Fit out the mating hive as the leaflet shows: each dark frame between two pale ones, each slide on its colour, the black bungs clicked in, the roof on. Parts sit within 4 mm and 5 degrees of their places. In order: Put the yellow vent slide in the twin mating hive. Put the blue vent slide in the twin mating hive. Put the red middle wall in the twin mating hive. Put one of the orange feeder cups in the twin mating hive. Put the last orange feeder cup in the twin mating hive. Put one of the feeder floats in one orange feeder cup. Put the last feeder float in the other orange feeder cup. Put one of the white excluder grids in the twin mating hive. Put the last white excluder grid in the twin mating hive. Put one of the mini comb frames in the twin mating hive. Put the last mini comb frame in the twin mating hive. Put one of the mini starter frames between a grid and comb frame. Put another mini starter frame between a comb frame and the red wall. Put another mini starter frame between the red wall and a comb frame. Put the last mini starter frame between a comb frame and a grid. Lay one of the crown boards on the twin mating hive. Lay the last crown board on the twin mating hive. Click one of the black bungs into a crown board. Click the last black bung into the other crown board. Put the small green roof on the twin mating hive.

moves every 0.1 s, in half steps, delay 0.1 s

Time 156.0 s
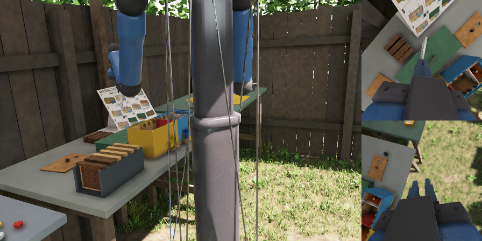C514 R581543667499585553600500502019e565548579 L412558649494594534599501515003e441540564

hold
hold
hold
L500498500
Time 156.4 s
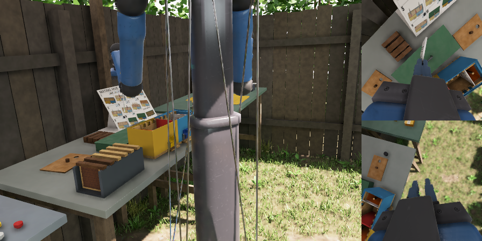C514 R581543667499585553600500502019e565548579 L414558649494594533598500519003e443540564

hold
L501498502
hold
hold
hold
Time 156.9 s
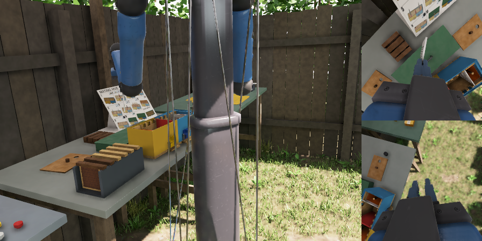C514 R581543667499585553600500502019e565548579 L414558649494594533598500519003e443540564

B499499502
B497495506
B493489513
B488483520
B484478526
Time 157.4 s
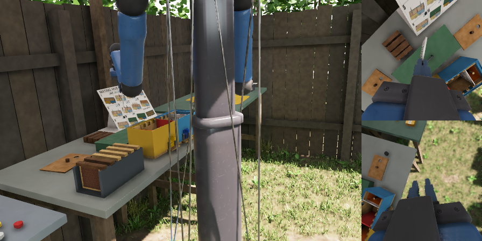C514 R580543667498585553600500504019e567548580 L413558647493594533598500521003e444540562

B482473531
L506496498 B479469536
B477466541
B476463544
